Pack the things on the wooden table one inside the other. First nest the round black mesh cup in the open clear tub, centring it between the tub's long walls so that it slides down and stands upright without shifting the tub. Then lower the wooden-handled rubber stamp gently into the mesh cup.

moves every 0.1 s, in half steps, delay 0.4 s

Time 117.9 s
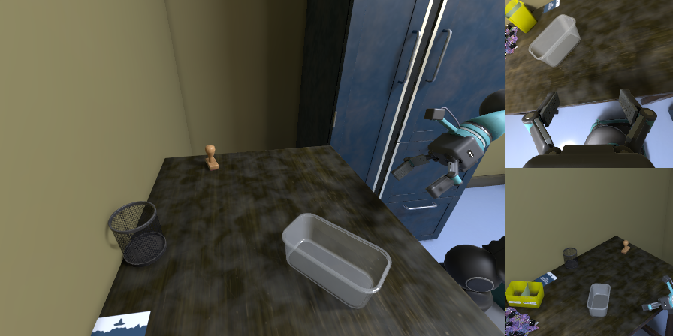C531 R584575352426563478495527596096e713568330

hold
R500494500
R500480500e500482500
R500464500e500464500
R500452500e500454500
R500450500e497454500
R500454500e500456500
R500464500e501458498
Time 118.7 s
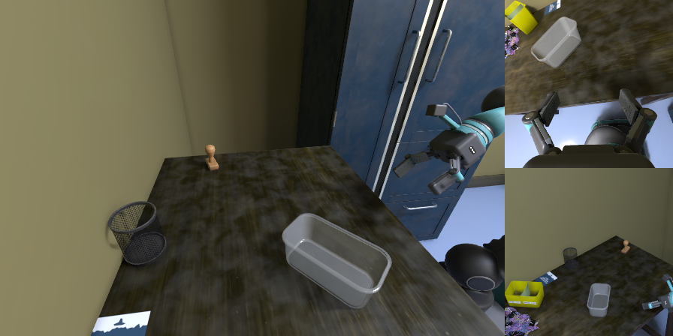C531 R584572352426563478495527596096e712567330

R500482500e503472500
hold
hold
hold
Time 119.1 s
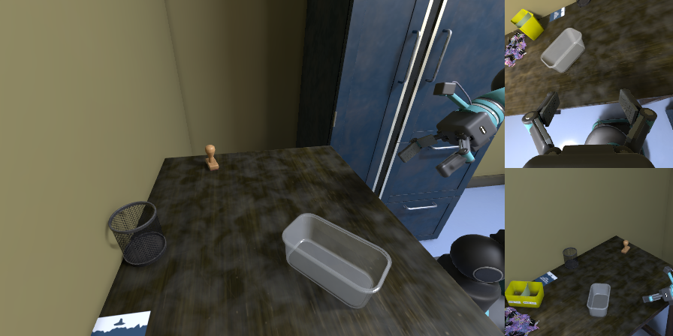C531 R584562352426563478495527596096e712557331

hold
R481500499
R462500495502498501500
R441500492503496502500
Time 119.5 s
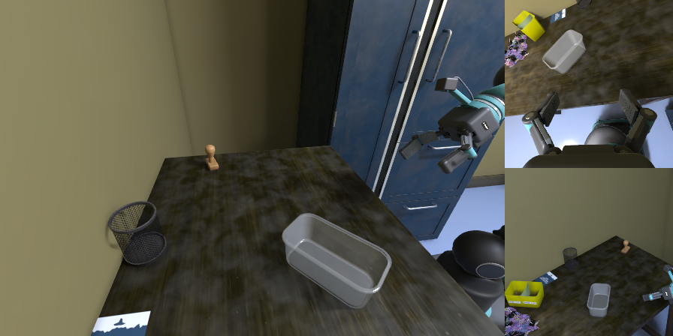C531 R584561352426563478495527596096e713554330

R430500491505496504500
R411500490505496504500
R399500489505494504500
R392502489505494504500
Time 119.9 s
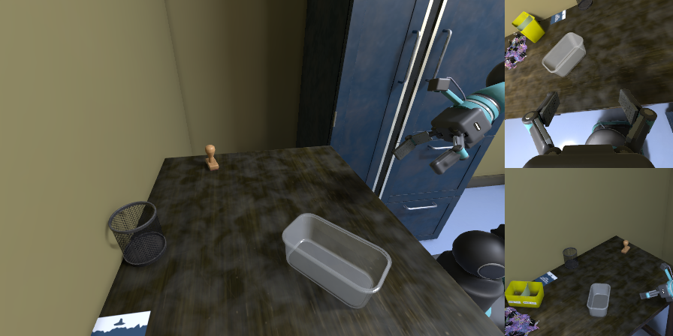C531 R579561351426563478494526596096e711552335

R392502486505494506500
R392502486505496506500
R393500487505496506500
R393500487504494505500
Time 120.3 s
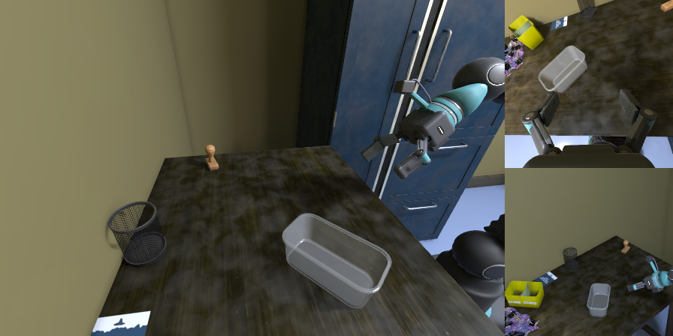C531 R560561349426563477489523597096e699543346

R393500487505494504500
R392502489506494505500
R392502489505494506500
R392500489505494506500
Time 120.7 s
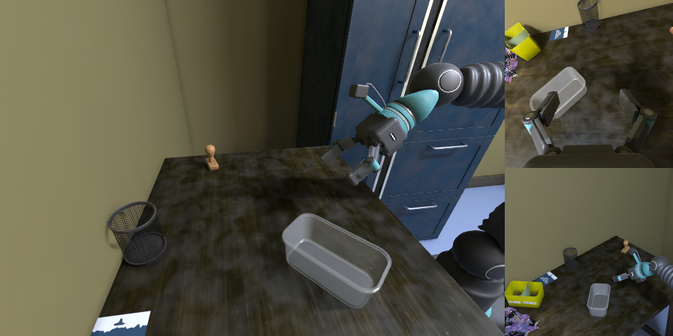C531 R537562346425562477485518597096e679535352

R393500487505494506500
R395500488504496505500
R392500489505496504500
R392500489506494505500
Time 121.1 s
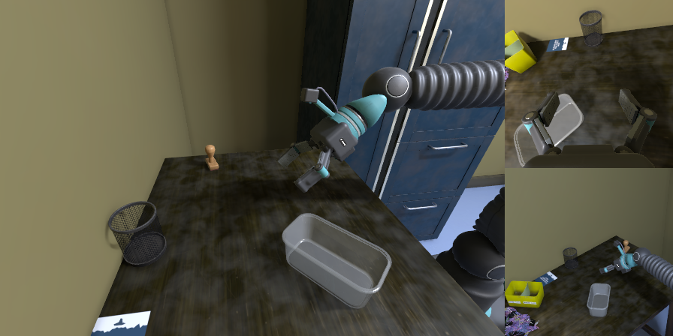C531 R514562343424561476480514597096e657532354

R393502487505494506500
R395500488505494506500
R395500488505494506500
R397502489504496505500
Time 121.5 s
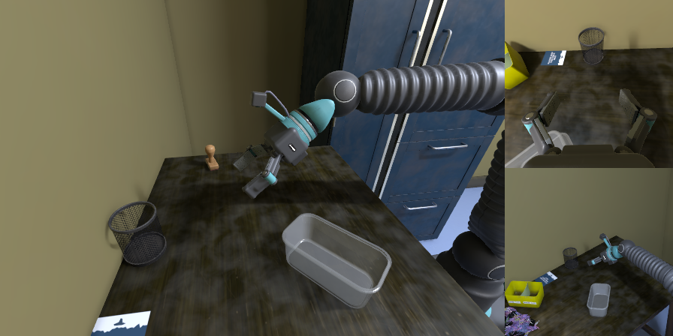C531 R491562341424560476476509597096e635534354

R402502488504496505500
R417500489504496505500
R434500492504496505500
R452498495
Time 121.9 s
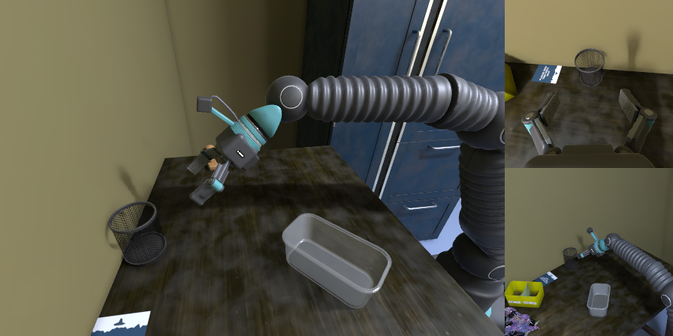C531 R469563338423559475472504596096e612541354

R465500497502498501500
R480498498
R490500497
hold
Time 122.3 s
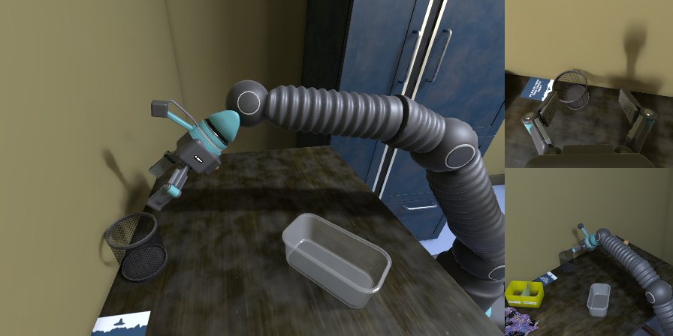C531 R452563336423558474469501595096e592552353

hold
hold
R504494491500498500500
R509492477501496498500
